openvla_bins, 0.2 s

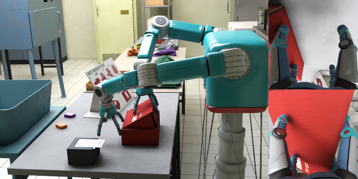R 57 92 1776, 9 96 28, 65 16 -75, 126, tips 0 -73 123, 75 0 122, 0 74 122, -73 0 123. L -112 180 1743, 12 85 51, -77 41 -50, 126, tips 0 72 123, 73 0 123, 0 -71 124, -73 0 123. Base. Camera 714, -4 -96 -28

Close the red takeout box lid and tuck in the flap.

132 138 131 128 124 139 255 128 128 128 127 128 128 128 128 128 128 128 128 128 128 128 128 128 128 255 128 128 128 128 128 128 128 128 128 128 128 128 128 128 128
